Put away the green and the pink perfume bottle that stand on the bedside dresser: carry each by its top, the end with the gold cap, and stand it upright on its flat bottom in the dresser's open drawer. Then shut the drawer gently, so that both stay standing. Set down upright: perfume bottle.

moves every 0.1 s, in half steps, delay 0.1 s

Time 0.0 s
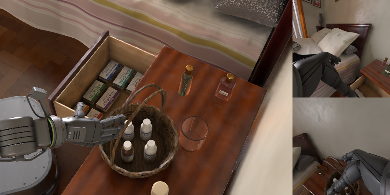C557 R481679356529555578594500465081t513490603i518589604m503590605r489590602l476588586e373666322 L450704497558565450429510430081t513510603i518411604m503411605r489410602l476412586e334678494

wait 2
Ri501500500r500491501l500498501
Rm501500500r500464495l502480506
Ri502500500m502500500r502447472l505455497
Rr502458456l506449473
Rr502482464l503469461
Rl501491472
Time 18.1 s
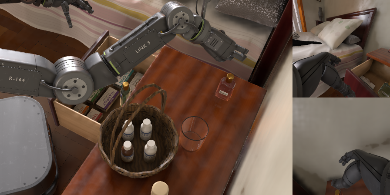C557 R566688414560565547562501421050t512508605i520571605m505571605r492534556l482533550e462686379 L451750497558565450429510430081t513510603i518411604m503411605r489410602l476412586e334723494

R498548500e502548502 L498548498e502552500
R498548500e500550502 L498550500e502552500
R498548500e500550502 L498550500e502552500
R498550500e500550502 L498550500e502552500
R498548498e502550500 L498548500e502552500
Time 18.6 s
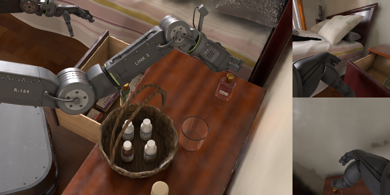C557 R566699414560565547562501421050t512508605i520571605m505571605r492534556l482533550e462697379 L450761497558565450429510430081t513510603i518411604m503411605r489410602l476412586e334734494

R498548498e502550500 L500548500e502554500
R498550498e500552500 L500552500e502554500
R498550500e500552502 L500552498e502554500
R498552500e500552502 L498552498e502554500
R498552500e500552502 L498550500e502554500
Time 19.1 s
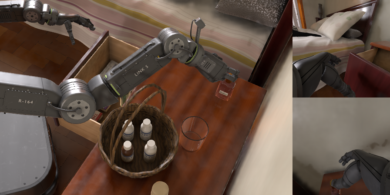C557 R566710414560565547562501421050t512508605i520571605m505571605r492534556l482533550e462708379 L450772497558565450429510430081t513510603i518411604m503411605r489410602l476412586e334745494

R498552500e500552500 L498552500e502554500
R498550498e502550500 L498550500e502554500
R498542498e502548500 L500544500e502554500
R498530498e504540503 L500532500e502546502
R498518500 L500518500e502530502
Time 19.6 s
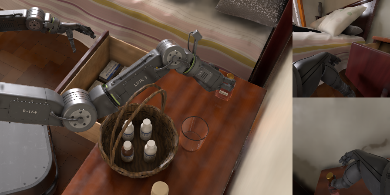C557 R566720414560565547562501421050t512508605i520571605m505571605r492534556l482533550e462719379 L450782497558565450429510430081t513510603i518411604m503411605r489410602l476412586e334757494

hold
hold
hold
R511516510t500504500i500496500m500496500
R523530521t500505500i500495500m500495500
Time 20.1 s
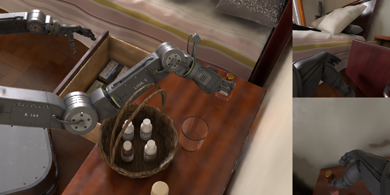C557 R566722414560565547562501421050t512508605i520570605m505570605r492534556l482533550e462720380 L450784497558565450429510430081t513510603i518411604m503411605r489410602l476412586e334758494

R532540531498502500500i500495500m500495500
R532540531i500499500m500499500
R527532526t500507499i499497500m500497499r500500499l500500499
R520524519t500504500i500495500m500495500r500499500l500499500
R511514510500500498500t500504500i500495500
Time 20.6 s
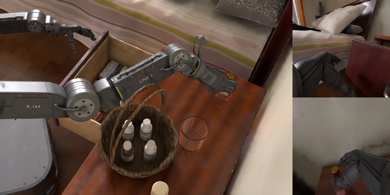C557 R573730420560565546561500421036t513516604i520564605m505564605r492534555l482533549e464711388 L450784497558565450429510430081t513510603i518411604m503411605r489410602l476412586e334758494

Rt500503500i500495500m500496500l500500501
Rt500504500i500495500m500495500r500501500
Rt500504500i500495500m500495500
Rt500504500i500495500m500495500
Rt500504500i500495500m500495500
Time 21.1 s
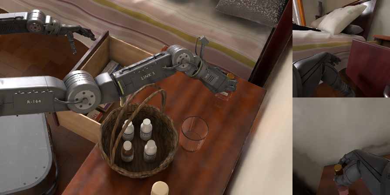C557 R574731421560565546561499421023t513521604i520556605m505557605r492534555l482533550e464710390 L450784497558565450429510430081t513510603i518411604m503411605r489410602l476412586e334758494

Rt500504500i500495500m500495500
Rt500499500i500499500m500494500
Rm500494500
Rm500493499
Rm499492499
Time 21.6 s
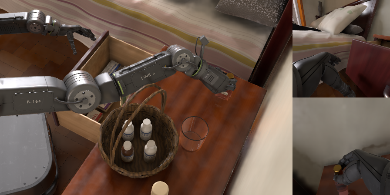C557 R574731421561565546561499421021t513520605i520553606m506553607r492534555l482533550e464710390 L450784497558565450429510430081t513510603i518411604m503411605r489410602l476412586e334758494

Rt500508499i500497499m499496498l501500499
R498498500t501513498i499495499m499495497r500500498l501500498 L498496498
R498492500t501517496i499493498m499493496e500486502 L498488498e500490500
R498478500t501515496m499492496r500500498l501500498e500472502 L498476500e500478500
R498462498t501510497i499496498m500494497r500500498l500500498e500458502 L500462500e502462500
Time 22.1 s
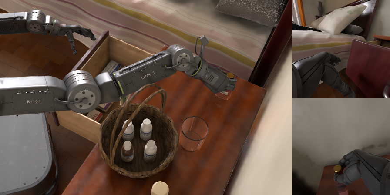C557 R574731421560565546561499421017t512522605i520552605m505552606r492534554l483533549e464708390 L450783497558565450429510430081t513510603i518411604m503411605r489410602l476412586e333757494

R496446497r500500498l500500498e500448500 L498450500e502452500
R496436497i499496499r500500498l500500498e500442500 L498438500e502446500
R496430497t502511497r500500498l500500498e502440500 L498432500e502446500
R496434499t502512498i500495499m499494498r500500498e502440500 L500436498e502446502
R496440499t502513497i500494498m499493497r500500498l500501498e500442502 L500442498e502446502
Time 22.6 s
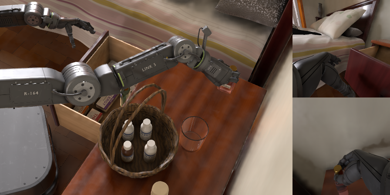C557 R574719421560565546561499421018t512521604i519552605m506551606r492534551l482533546e464697389 L450771497558565450429510430081t513510603i518411604m503411605r489410602l476412586e333746494

R496444497r500500498e500442502 L500446498e502446500
R498440498i499494498r500501498e500440502 L498442500e502446500
R498444498l500501499e500442502 L498444500e502448500
R496446497e500444502 L498448500e502448500
R496446499e500444502 L498446500e502446500
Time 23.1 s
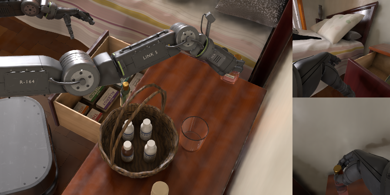C557 R574707421560565546561499421017t513522605i520552605m505551606r492535548l482534543e464685389 L450759497558565450429510430081t513510603i518411604m503411605r489410602l476412586e333734494

R496444499r500501499e500442502 L498446500e502446500
R496444497e500442502 L498446500e502446500
R496444497e500442502 L498446498e502446500
R496442497e500442502 L500442498e502446502
R496442497e500440502 L500442498e502446502
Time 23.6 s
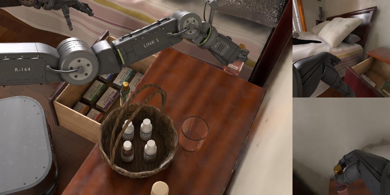C557 R574695421560565546561499421017t513522605i520552605m505551606r492536547l482535543e464674389 L450748497558565450429510430081t513510603i518411604m503411605r489410602l476412586e333722494

R496442499e500440502 L498442500e502446502
R496446497e500442502 L498448500e502446500
R496454497e499444504 L498456500e502446500
R496468497e499456504 L498470500e502460500
hold
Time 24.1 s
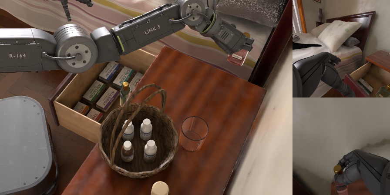C557 R574684421560565546561500421017t513522605i520552605m505551606r492536547l482535543e464662389 L450737497558565450429510430081t513510603i518411604m503411605r489410602l476412586e333711494

R498492500
L500496498
hold
hold
hold
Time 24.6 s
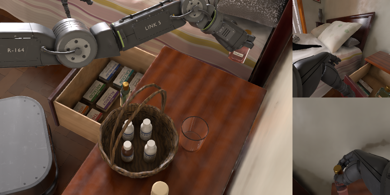C557 R575683421560565546561500421017t513522605i520552605m505551606r492536547l482535543e464661390 L451736497558565450429510430081t513510603i518411604m503411605r489410602l476412586e334710494

R484506502 L498498500
R467520506
R444538509500498500500
R426550512500496500500
R409558514500492500500
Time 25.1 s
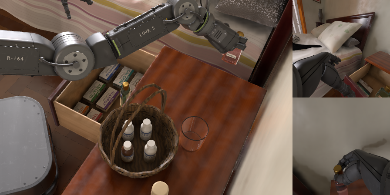C557 R567689423560565546562499421017t513522605i520552605m505551606r492536547l482535543e460674385 L450736497558565450429510430081t513510603i518411604m503411605r489410602l476412586e333710494

R397560514502490500500
R389560511502488500500
R386558509500488500500e435590447
R382554506500486500500
R380548504500486500500
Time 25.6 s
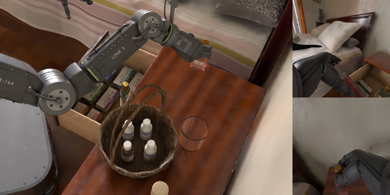C557 R544701425556565551568499426017t513522605i520552605m505551606r492536547l482535543e447696375 L450736497558565450429510430081t513510603i518411604m503411605r489410602l476412586e333710494

R379544502500486502500
R377540501500488502500e426556450
R377538501500490500500e426548452
R375538501502492500500e423544455
R377538501t501514497i499493498m500494498e421540461
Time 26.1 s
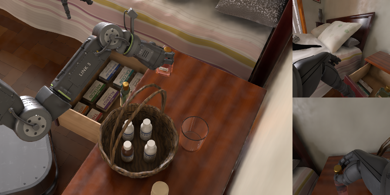C557 R518710426552565555573499432017t513522605i520552605m505551606r492536547l482535543e430708364 L450736497558565450429510430081t513510603i518411604m503411605r489410602l476412586e334710494

R376540503502494502500e406542477
R379544502e385544496
R381550502500498500500e379540500
R387560501e386528493
R395572498500504500500e399518484
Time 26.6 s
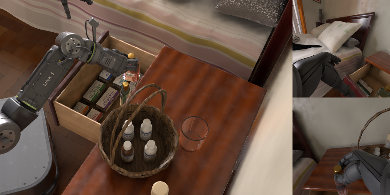C557 R493720426551565557575500434017t512522605i520551605m506552606r492536547l482535543e408717361 L450736497558565450429510430081t513510603i518411604m503411605r489410602l476412586e334710494

R414588496500506500500e413510484
R432602493500508500500e427504488
R459614492500510500500e448502497
R479622491500510502500e480500499
R499624490500512502500e510500501
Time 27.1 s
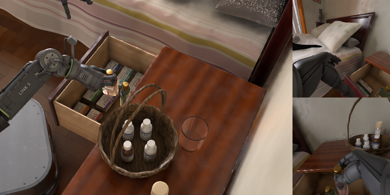C557 R480743425554565554571500429017t512522605i520551605m506552606r492536547l482535543e393718359 L450736497558565450429510430081t513510603i518411604m503411605r489410602l476412586e334710494

R512622487500512500500e521500511
R518610486500510500500e521502521
R517594490500508500500e519502527
R515572492
R511550495
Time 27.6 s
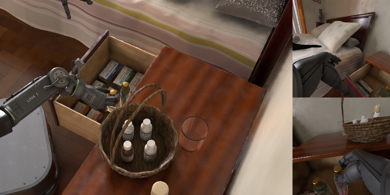C557 R484766423558565550566500424017t512522605i520551605m506552606r492536547l482535543e398718363 L450736497558565450429510430081t513510603i518411604m503411605r489410602l476412586e334710494

R505528497500502502500
Rt503514496
hold
hold
hold
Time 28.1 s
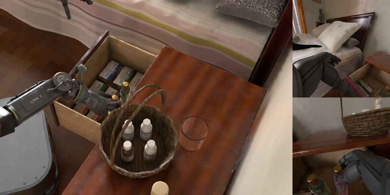C557 R484769423558565549565500424017t513522605i520552605m506552606r492536547l482535543e399718364 L450736497558565450429510430081t513510603i518411604m503411605r489410602l476412586e334710494

hold
hold
R500498500
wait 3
R500512498
R500526498
R500536500
R498536500
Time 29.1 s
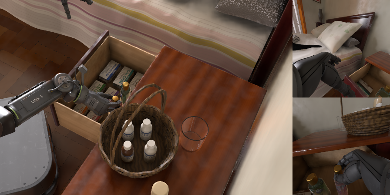C557 R485772423558565549565500424017t513522605i520552605m506552606r492536547l482535543e400718366 L450736497558565450429510430081t513510603i518411604m503411605r489410602l476412586e334710494

R498530500
R498522498
R500516498
R500512498t502510497i498494498m499495498
R500506500t501503499i499498499m500498499
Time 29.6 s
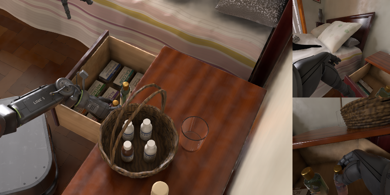C557 R485778423558565549565500424017t513522605i520552605m506552606r492536547l482535543e401718368 L450736497558565450429510430081t513510603i518411604m503411605r489410602l476412586e334710494

R502502502t500499500i500501500m500501500
Ri501502500m500502500
Rt500499500i501502500m500502500
Rt500498500i500502500m500503500
Rt500495500i500506500m500507500r500500501l500500501
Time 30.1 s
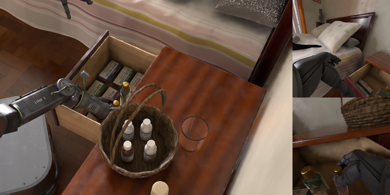C557 R485779423558565549565500424022t513519605i521554605m506554606r492536547l482535543e401718369 L450736497558565450429510430081t513510603i518411604m503411605r489410602l476412586e334710494

Rt500495500i500507500m500508499r500498503l500499503
Ri500506500r500499505l500499502
Rt500500499r500499503l501499504
Rt500502500r500500502
R496488497t500497500i500505500m500505500r500500502l500499503
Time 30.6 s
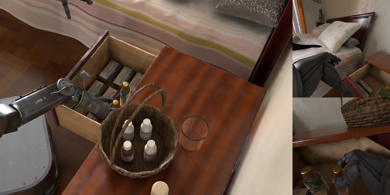C557 R485779423558565549565500424034t513515604i520562605m506562605r492534552l482533547e401718369 L450736497558565450429510430081t513510603i518411604m503411605r489410602l476412586e334710494

R491468495500498498500
R474446498496496497500r500500502
R453426506491490493500l500500501e461500458
R431418517485486490500r500500502e453500459
R414418527480482487500e448498465
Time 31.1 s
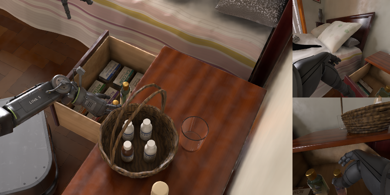C557 R480769424557566549567496426042t513512604i520566605m506567605r492534554l482533549e395718362 L450736497558565450429510430081t513510603i518411604m503411605r489410602l476412586e334710494

R402424535478480487500t500506500i499495500m500495500e447496475
R396430540476478485500t500505500
R393438544474478484500t500505500i500495500m500495500
R389446545472480482500t500504500i500498500m499498500
R384462549470480482500t500501500
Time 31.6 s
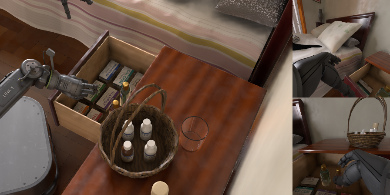C557 R459754431557569545576477439032t513517605i520561605m506561605r492534555l482533550e383717359 L450736497558565450429510430081t513510603i518411604m503411605r489410602l476412586e334710494

R382480551468480482500t500503500i500498500m500498500
R384504551468480480500t500499500i501500500m500499500e444494529
R389532547466478479500t500499500i500501500e451494534
R400560541468478480500t500499500i500501500e467496536
R417584531468476482500e476498539
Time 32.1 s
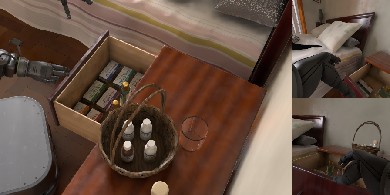C557 R435754442561570537579454459030t513518605i520561605m505560605r492534555l482533550e373716364 L450736497558565450429510430081t513510603i518411604m503411605r489410602l476412586e334710494

R443594516472478484500e493500537
R471594502477480489500
R495580493485486494500
R510558489492492497500
R511536491496496499500
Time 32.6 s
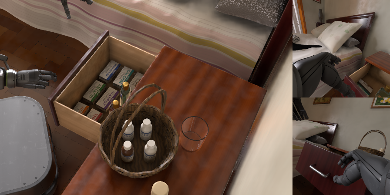C557 R427773444563570533577440479030t513518605i520561605m505560605r492534555l482533550e375717371 L450736497558565450429510430081t513510603i518411604m503411605r489410602l476412586e334710494

hold
hold
hold
hold
R509500491
R518500486
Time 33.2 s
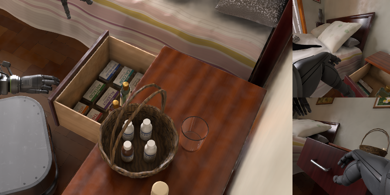C557 R428776443563570533577440481030t513518605i520561605m505560605r492534555l482533550e376717371 L450736497558565450429510430081t513510603i518411604m503411605r489410602l476412586e334710494

R524500485
R524498485
R524498487500502500500
R524498485
R530500484500504500500m500503501
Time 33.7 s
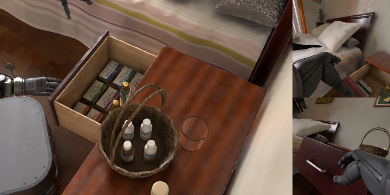C557 R432776441563570533577440481029t513518605i520561605m505558605r492534555l482533550e378718369 L450736497558565450429510430081t513510603i518411604m503411605r489410602l476412586e334710494

R537500481500506502500m500504501
R543500478500508502500m500505501
R548500474500508500500
R556500471500508500500m499506501
R561500468500510500500m499507501
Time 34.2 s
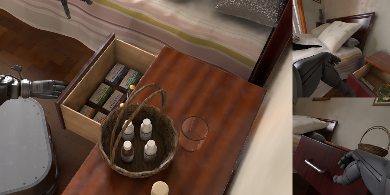C557 R440776437564570530577440477028t513518605i520561605m506557605r492534555l482533550e381718367 L450736497558565450429510430081t513510603i518411604m503411605r489410602l476412586e334710494

R565500466500512500500m499508501
R565500465500512500500
R565500465502512500500m499508501
R565500465502512500500
R565500465500512500500m499508501
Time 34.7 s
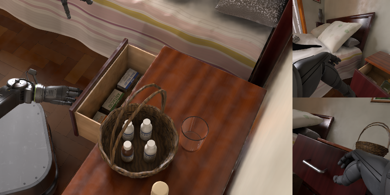C557 R453776430566570525575440472029t513518605i520561605m505559605r492534555l482533550e386718366 L450736497558565450429510430081t513510603i518411604m503411605r489410602l476412586e334710494

R565500465500510500500
R565498465500510500500
R565498465500512500500
R565498465500512500500m499507502
R565500465500512500500
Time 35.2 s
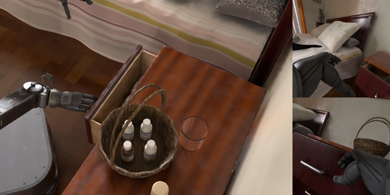C557 R467776423568571520572440466030t513518605i520561605m505561605r492534555l482533550e392719366 L450736497558565450429510430081t513510603i518411604m503411605r489410602l476412586e334710494

R561500466500510500500
R557500467500510500500m499506501
R550498471500510500500
R546498474502508500500m499505500
R539500477502508500500
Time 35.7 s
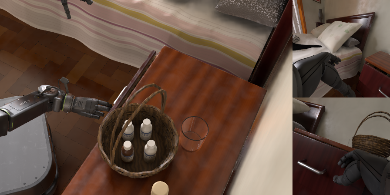C557 R479776417569570515570440461031t513518605i520561605m505562606r492534555l482533550e398718367 L450736497558565450429510430081t513510603i518411604m503411605r489410602l476412586e334710494

R533500480m499505500
R524500485500504500500
R518500488500504500500
R515500490m500505501
R514500490
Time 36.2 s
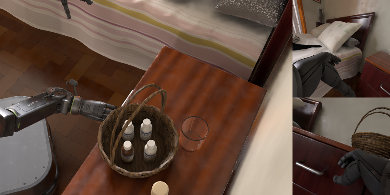C557 R484776414570570513568440459030t513518605i520561605m505561605r492534555l482533550e401718368 L450736497558565450429510430081t513510603i518411604m503411605r489410602l476412586e334710494

R514500490
R512500489500502500500
R511500491
R511502491m499507502
hold
